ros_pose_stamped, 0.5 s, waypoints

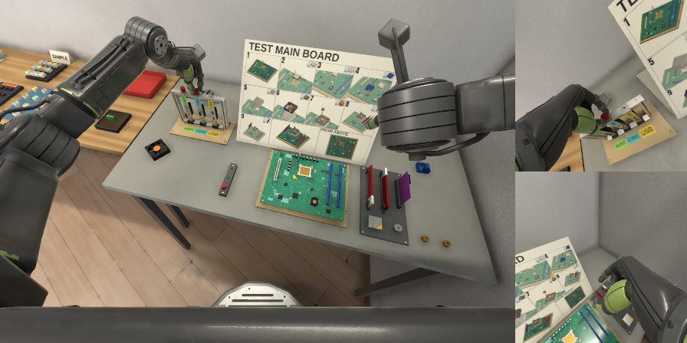R 420 -246 273, 56 9 -82, 23 -97 5, 19, tips 15 23 125, 15 70 125, 6 44 74, -10 40 66, -21 39 60. L 686 188 154, 1 0 -100, -97 25 -1, 0, tips 8 -38 125, 24 -56 125, 7 -44 69, -10 -42 63, -22 -41 56. Base. Head 0 56. Camera 94 -1 587, 56 0 -83, 0 -100 0
right_pose: {position: {x: 0.4200, y: -0.2459, z: 0.2729}, orientation: {x: -0.947, y: -0.121, z: -0.296, w: 0.009}}
right_gripper: {position: 0.0187}
right_thumb: {thumb_x: 0.0146, thumb_y: 0.0233, thumb_z: 0.1247}
right_index: {index_x: 0.0155, index_y: 0.0703, index_z: 0.1253}
right_middle: {middle_x: 0.0059, middle_y: 0.0435, middle_z: 0.0742}
right_ring: {ring_x: -0.0096, ring_y: 0.0399, ring_z: 0.0660}
right_little: {little_x: -0.0215, little_y: 0.0388, little_z: 0.0597}
left_pose: {position: {x: 0.6858, y: 0.1879, z: 0.1535}, orientation: {x: -0.611, y: 0.792, z: -0.003, w: 0.002}}
left_gripper: {position: 0.0000}
left_thumb: {thumb_x: 0.0075, thumb_y: -0.0381, thumb_z: 0.1250}
left_index: {index_x: 0.0238, index_y: -0.0562, index_z: 0.1254}
left_middle: {middle_x: 0.0070, middle_y: -0.0442, middle_z: 0.0688}
left_ring: {ring_x: -0.0097, ring_y: -0.0417, ring_z: 0.0625}
left_little: {little_x: -0.0216, little_y: -0.0406, little_z: 0.0562}
base: {forward: 0.0000, left: 0.0000, turn_left: 0.000}
head: {pan: 0.000, tilt: 0.979}

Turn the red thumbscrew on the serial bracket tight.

right_pose: {position: {x: 0.4201, y: -0.2456, z: 0.2729}, orientation: {x: -0.947, y: -0.121, z: -0.296, w: 0.010}}
right_thumb: {thumb_x: 0.0150, thumb_y: 0.0229, thumb_z: 0.1248}
right_index: {index_x: 0.0144, index_y: 0.0698, index_z: 0.1253}
right_middle: {middle_x: 0.0057, middle_y: 0.0438, middle_z: 0.0734}
right_ring: {ring_x: -0.0097, ring_y: 0.0398, ring_z: 0.0660}
right_little: {little_x: -0.0210, little_y: 0.0389, little_z: 0.0592}
left_pose: {position: {x: 0.6862, y: 0.1883, z: 0.1527}, orientation: {x: -0.610, y: 0.792, z: -0.003, w: 0.002}}
left_gripper: {position: 0.0081}
left_thumb: {thumb_x: 0.0144, thumb_y: -0.0301, thumb_z: 0.1249}
left_index: {index_x: 0.0174, index_y: -0.0636, index_z: 0.1253}
left_middle: {middle_x: 0.0069, middle_y: -0.0442, middle_z: 0.0684}
left_ring: {ring_x: -0.0098, ring_y: -0.0417, ring_z: 0.0622}
left_little: {little_x: -0.0214, little_y: -0.0406, little_z: 0.0562}
